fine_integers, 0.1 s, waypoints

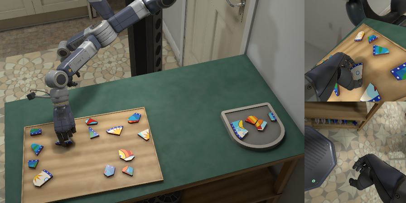R 171 -295 544, -56 0 -83, 83 0 -56, 32, tips 15 23 124, 21 70 125, 4 70 125, -12 70 122, -28 73 109. L 688 89 843, 0 0 -100, -77 -64 0, 32, tips 15 -15 124, 15 -80 125, 6 -44 68, -10 -40 60, -21 -39 54. Base. Camera 1272 820 1984, -59 -33 -74, -48 88 -2
17122,-29511,54389,-18835,-18785,5814,3154,1496,2328,12424,2095,6992,12547,407,6972,12538,-1244,7007,12177,-2762,7263,10936,68825,8942,84262,28466,-13250,19,3201,1501,-1505,12441,1518,-8036,12521,622,-4376,6820,-958,-3998,6013,-2094,-3943,5444,0,0,0

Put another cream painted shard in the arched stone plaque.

17129,-29513,54396,-18866,-18803,5798,3147,1502,2297,12439,2092,6998,12545,407,6965,12540,-1246,7000,12180,-2754,7248,10935,68840,8914,84853,28436,-13343,79,1749,1577,-2643,12316,1590,-6891,12414,621,-4373,6715,-968,-4014,5894,-2072,-3974,5334,-40,26,0
